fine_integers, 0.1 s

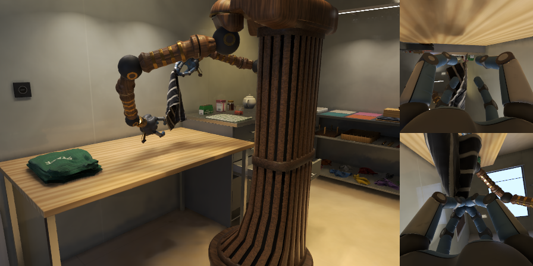R 660 25 1297, 8 86 -50, -53 46 71, 5, tips 0 -15 174, 12 -3 173, 2 10 172, -12 -2 173. L 695 164 940, 28 -90 -34, 60 44 -67, 65, tips 0 43 179, 42 0 179, 0 -42 179, -42 0 179. Base. Camera -762 1294 1319, 68 -70 -22, -72 -69 0
65956,2511,129720,-6327,23788,13262,504,0,-1462,17368,1175,-262,17259,167,1002,17223,-1181,-188,17287,69471,16421,93999,5230,21173,-13066,6544,0,4263,17909,4194,-10,17902,-15,-4242,17880,-4242,47,17929,0,0,0

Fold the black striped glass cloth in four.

65944,2514,129864,-6354,23775,13263,0,0,494,15968,-1817,-17,14943,-30,-1915,14904,1906,6,14842,70210,14341,93402,5130,21140,-12992,6511,0,4207,17835,4263,-10,17949,-15,-4266,17890,-4250,46,17936,-10,0,1
